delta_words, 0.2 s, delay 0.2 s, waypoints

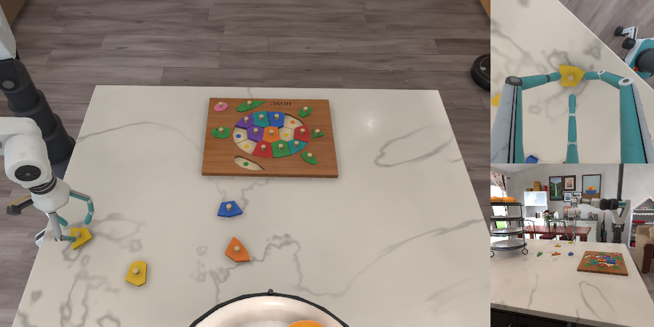R -446 964 515, 0 100 1, -10 -1 99, 50, tips 0 -31 199, 27 16 199, -27 16 199. Base. Camera 1013, 0 80 60, 100 0 0

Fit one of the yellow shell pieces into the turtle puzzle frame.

R left 2 down 4 near 4 tipaway 0 open 1t500501500i500499500m500500500 B500499500
